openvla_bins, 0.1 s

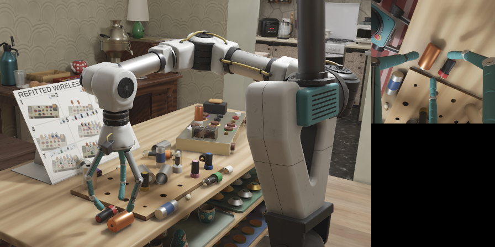R -166 193 1060, -3 96 28, -82 -19 55, 64, tips 0 -39 199, 33 19 199, -34 19 200. Base. Camera 548, 3 -96 -28

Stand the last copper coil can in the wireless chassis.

128 135 130 128 128 128 95 128 128 128 128 128 128 128 128 128 128 128 128
